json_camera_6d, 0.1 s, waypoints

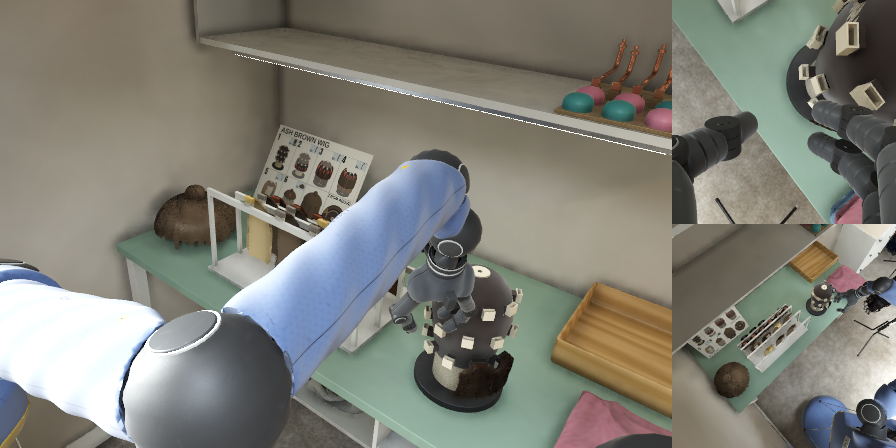R 171 178 959, 0 64 77, 98 -16 14, 44, tips 0 -34 176, 15 33 178, -15 32 178. Base. Camera 850, 5 -88 -47
{"arm": {"position": [0.171, 0.178, 0.959], "rotation": [-0.212, -0.751, 0.625, 0.977, -0.162, 0.137], "gripper": 0.044, "thumb": [0.000, -0.034, 0.176], "index": [0.015, 0.033, 0.178], "middle": [-0.015, 0.032, 0.178]}, "base": [0.000, 0.000, 0.000]}

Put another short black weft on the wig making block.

{"arm": {"position": [0.126, 0.094, 1.054], "rotation": [-0.663, -0.524, 0.535, 0.748, -0.462, 0.476], "gripper": 0.044, "thumb": [0.000, -0.034, 0.176], "index": [0.015, 0.033, 0.178], "middle": [-0.015, 0.033, 0.178]}, "base": [0.000, 0.000, 0.000]}
